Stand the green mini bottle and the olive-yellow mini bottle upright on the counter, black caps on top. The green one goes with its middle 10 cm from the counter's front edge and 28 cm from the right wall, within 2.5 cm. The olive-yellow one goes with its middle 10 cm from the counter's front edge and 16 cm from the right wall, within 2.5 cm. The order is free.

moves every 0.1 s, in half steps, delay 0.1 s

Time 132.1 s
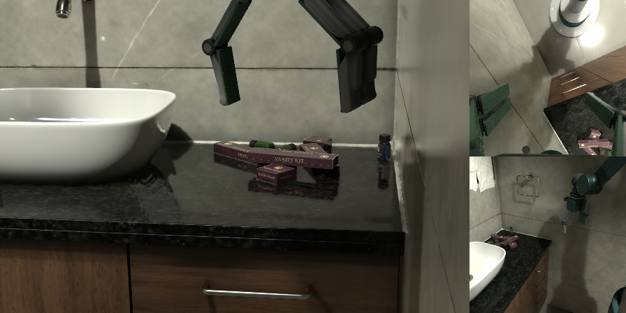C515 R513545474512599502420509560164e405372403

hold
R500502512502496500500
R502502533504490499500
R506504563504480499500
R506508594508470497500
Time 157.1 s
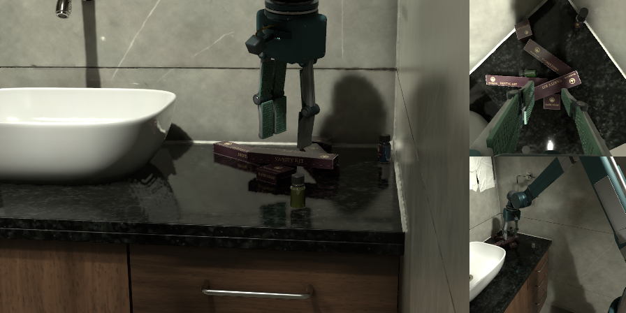C515 R520579594499599512564510424066e445420471

R498508605480524499500
R498528576
R500538546
R499530520
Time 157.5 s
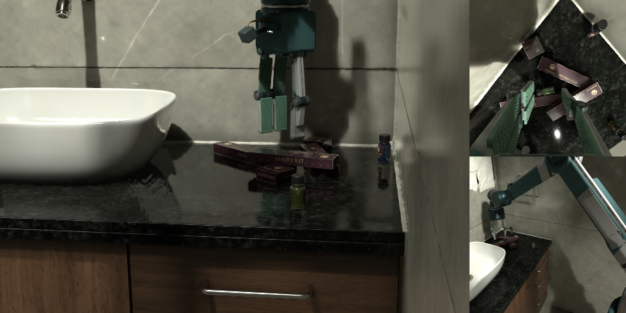C515 R520583614499600498553499415066e448438491

R499518504
R500506498
hold
hold
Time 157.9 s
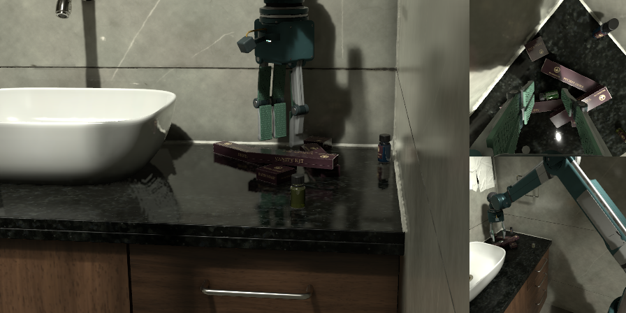C515 R519586615500600500553500415066e448440492

hold
R503512496
R503522492500502500500
R503526494
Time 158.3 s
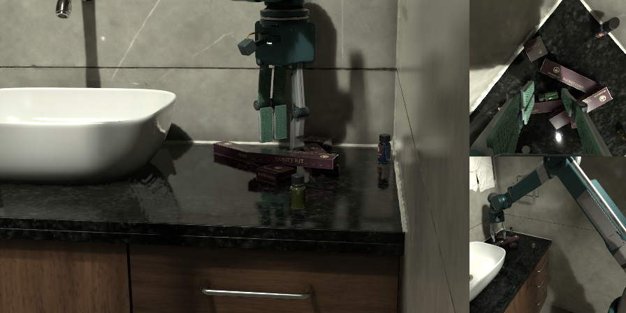C515 R520588615500600500553500415066e448440492

R500524498
R500524500
R500522500
hold
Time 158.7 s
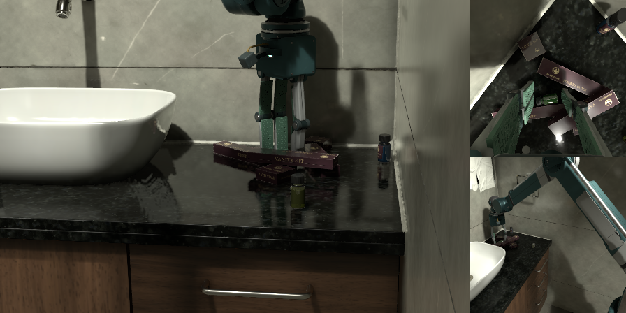C515 R520593614500600500552500415066e449442494

R500504502
R500500500500500500477
R500500500
hold
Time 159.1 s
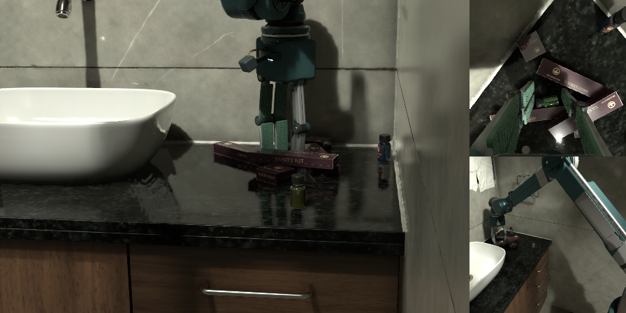C515 R520594614500600500552500415066e450443494

hold
hold
hold
hold
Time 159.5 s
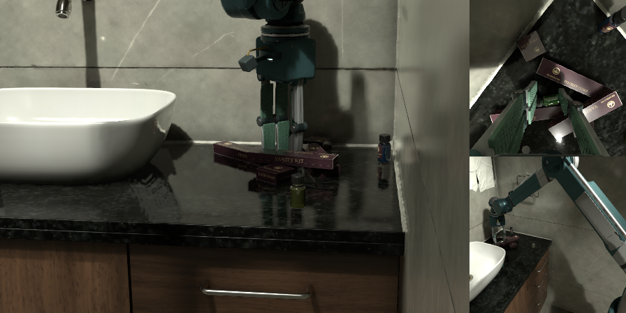C515 R520594614500600500552500415052e450443494

hold
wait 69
R502480502
R502458498
R496436483500498500500
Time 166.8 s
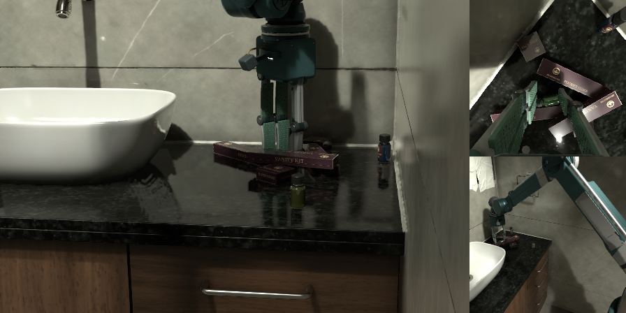C515 R520592614500600500552500415052e449442494

R489428464
R475442430500496500500
R463472402500496500500
R456488391498496500500
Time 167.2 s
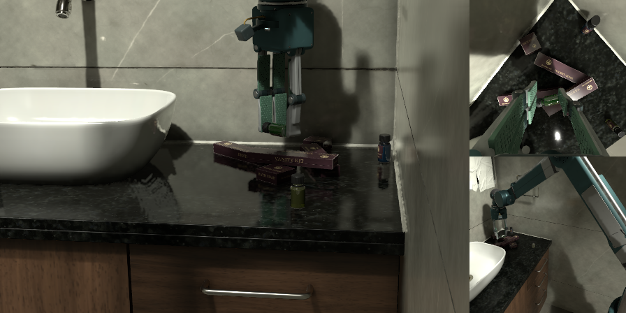C515 R518579606500600501554500416052e445431484

R456496391496494501500
R458508391495494503500
R458516389495496503500
R458524391495496503500
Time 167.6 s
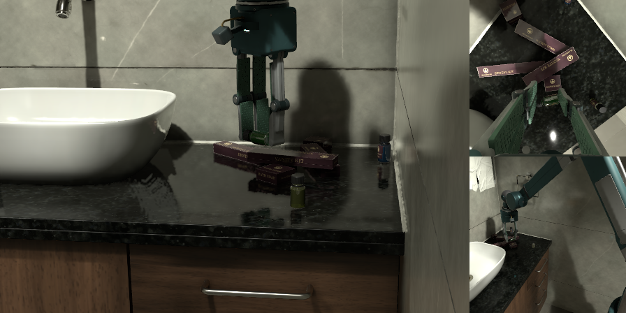C515 R508578582501600502557501418052e438416469

R459532398494494501500
R470550425
R482562455
R494554481495500503500
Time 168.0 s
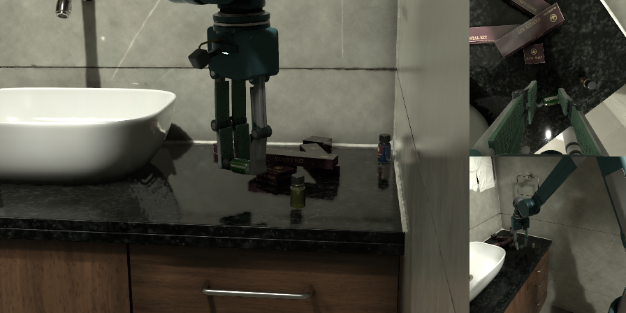C515 R500585561502600502560501420052e434409460

R499536496497500504514
R500520500
hold
hold
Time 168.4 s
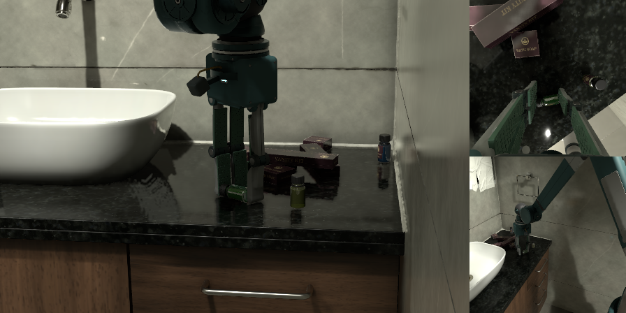C515 R499594558500600501560501420052e437413464

hold
hold
hold
hold
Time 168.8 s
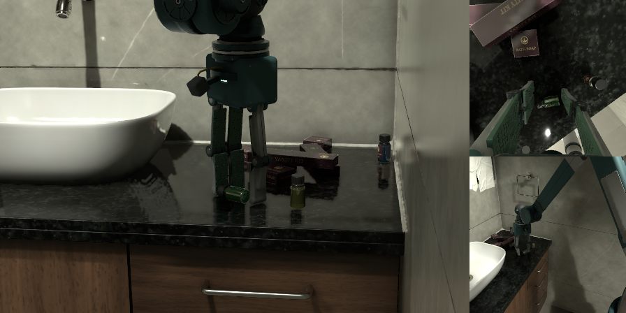C515 R499594558500600500560500420066e437413464

R500476500
R500456500498494498472
R496456499495474493500
R494470501489452490500
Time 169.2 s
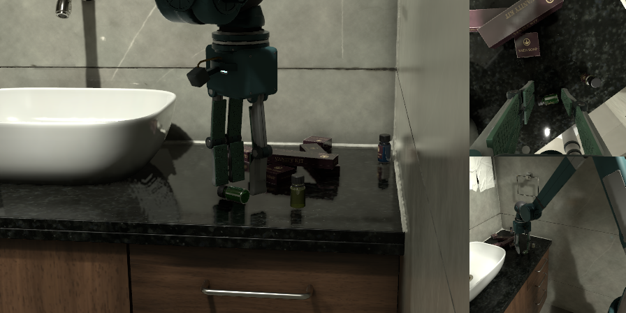C515 R499589558500600500561500421066e436411462

R490480501483438490500
R490492501481432489500
R490498501479430489500
R490496501477432491500
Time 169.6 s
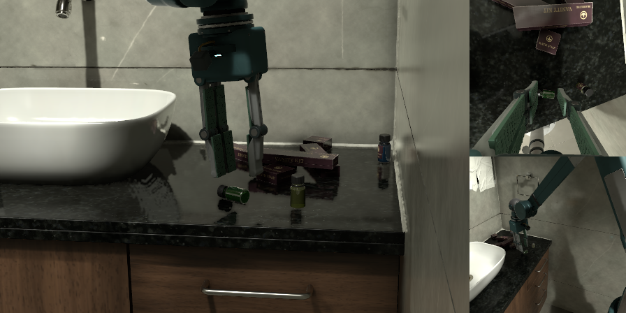C515 R497584558509599492589488456040e431409462

R490496501475432493500
R490498501472432496500
R490498501468434498500
R490496501468436498500
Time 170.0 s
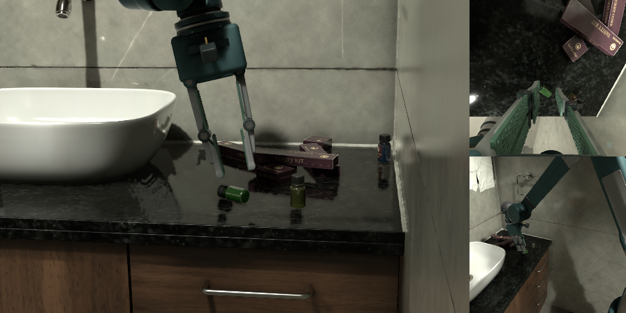C515 R495584558522596482597480511038e427410466

R490496501466436501500
R490498499465438503500
R492500501467448504500
R494502501473460502500
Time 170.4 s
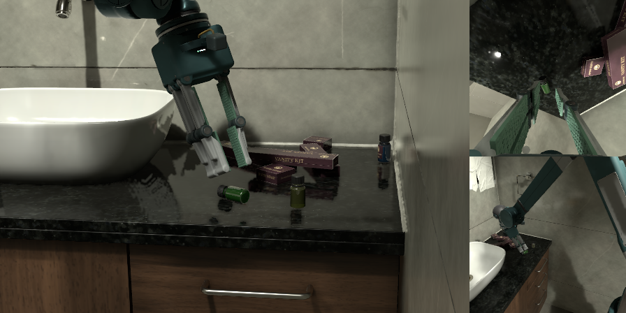C515 R493583558533590472579490560038e423413472

R496510501484478502500
R498514500494492501500
hold
R500504500
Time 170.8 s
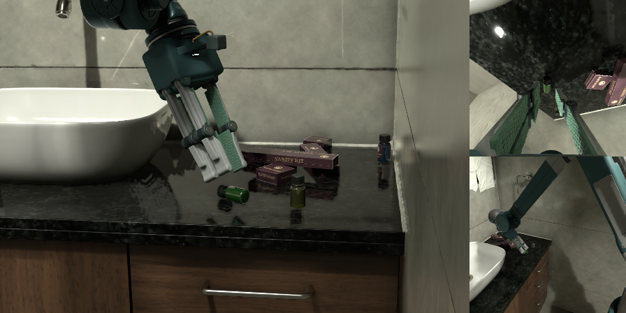C515 R492585558538587467565500576038e422415476

hold
R500500500
hold
hold
R500512500500498500500
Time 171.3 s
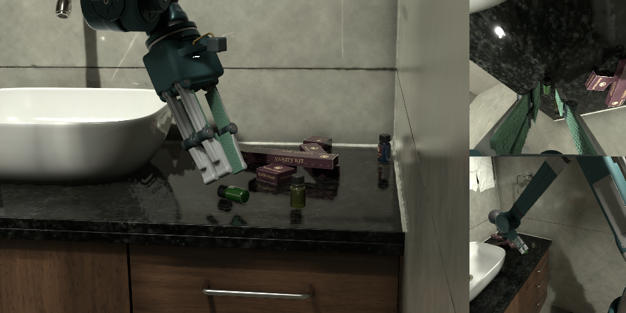C515 R492585558537587467566500575038e423416476

R498524500
R498530500500496498500
R498528500
R498516500
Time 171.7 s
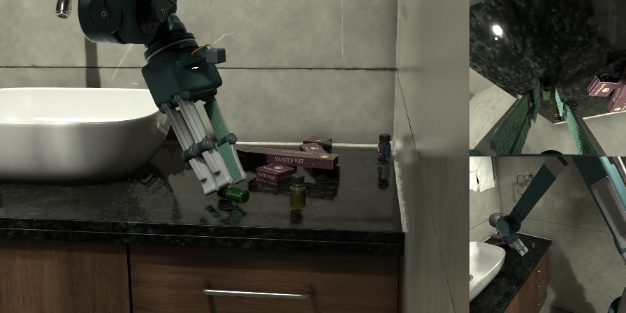C515 R492590558539586468564499577038e423417479

R500504500
R500500500500500502500
R500500500500500502475
hold
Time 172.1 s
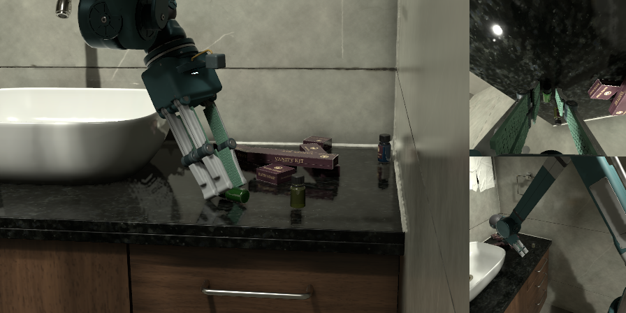C515 R492591558539587468564500577038e423418480

hold
hold
hold
hold
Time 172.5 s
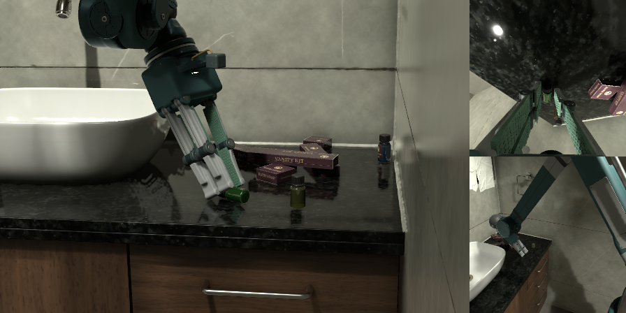C515 R492591558538587468564500577022e424418480

hold
hold
R500500500500500500493
R500500500500500500504
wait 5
R500492498507502507500
R502482498516504518500
R505474493530508530500
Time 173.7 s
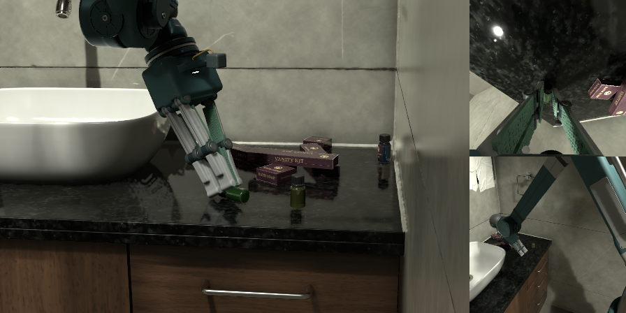C515 R492591558537588469564500577019e424417478

R505474491541512540500
R506474487548516545500
R506478487552518545500
R506482483555518544500
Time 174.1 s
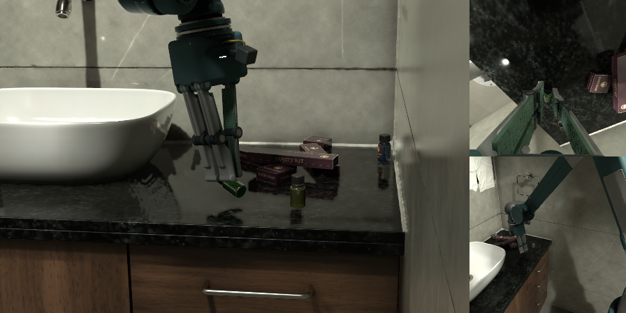C515 R493586556510599492571499570019e429408461

R504488482555520544500
R503494480555520542500
R503498478555520540500
R501502478557518540500
